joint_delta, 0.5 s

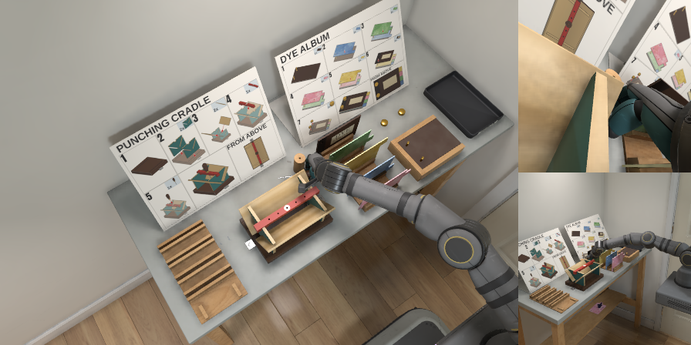R joints 7 75 42 44 104 -47 -112, 716 68 9, 4 8 -100, 90 -43 0, 19, tips 13 24 104, 18 56 105, 3 56 105. Torso joints 565. Base. Camera 318 466 1155, 38 -22 -90, -55 -84 -3

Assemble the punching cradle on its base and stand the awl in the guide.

R510453526508522459469485t501513496i499493497m500496498
